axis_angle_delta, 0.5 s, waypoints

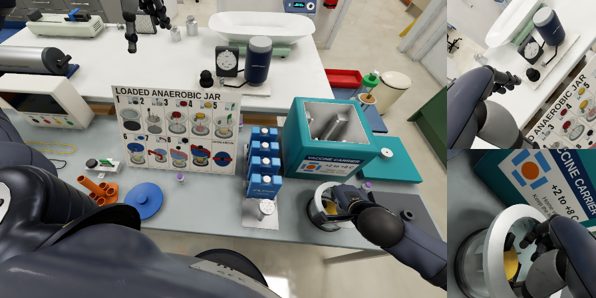R 434 -209 63, 8 -23 -97, 95 33 0, 35, tips 15 12 125, 15 79 125, 7 43 72, -10 40 64, -21 39 58. L 447 358 454, 0 0 -100, -100 0 0, 96, tips 15 12 123, 21 -106 124, 4 -106 125, -13 -107 122, -28 -104 102. Base. Camera 115 30 651, 52 24 -82, 42 -91 0

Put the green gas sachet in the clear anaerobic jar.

right position: 0.1 0.0 18.9; gripper: 3.3; thumb: 0.0 0.2 0.0; index: 0.0 0.1 0.0; middle: 0.0 0.0 0.2; ring: 0.0 0.0 0.2; little: 0.0 0.1 0.1
left position: 0.0 0.0 0.0
base: 0.0 0.0 0.0
